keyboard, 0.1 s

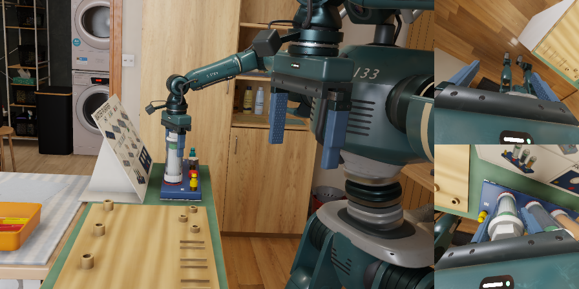R -110 373 1317, 0 100 0, -58 0 82, 61. L 123 140 558, 0 100 0, -43 0 90, 110. Base. Camera 515, 2 25 97, 100 -7 0

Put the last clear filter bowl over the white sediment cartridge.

R> z7
